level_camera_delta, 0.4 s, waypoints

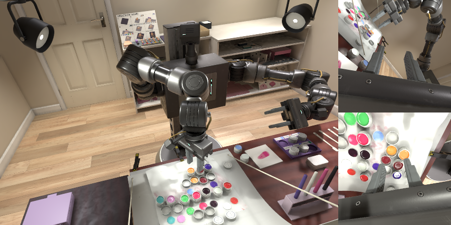R 43 542 471, 1 100 0, -64 1 77, 37. L 334 472 599, -97 0 -24, -17 -71 68, 41. Base. Camera 623, -5 57 82, 100 8 0

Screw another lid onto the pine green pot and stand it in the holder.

R467521479499496501500 L500500500 B500500500
